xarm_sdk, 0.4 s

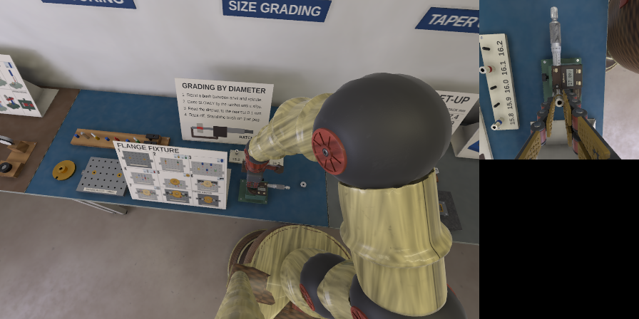R 315 234 115, -1 1 -100, -99 -16 1, 15. Camera 33 211 941, 40 11 -91, 27 -96 0
arm.set_servo_cartesian([315.4, 234.5, 114.5, 179.6, 0.8, -80.9])
arm.set_gripper_position(94)

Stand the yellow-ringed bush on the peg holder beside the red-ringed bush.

arm.set_servo_cartesian([316.0, 234.3, 126.7, 179.6, 0.8, -80.9])
arm.set_gripper_position(0)
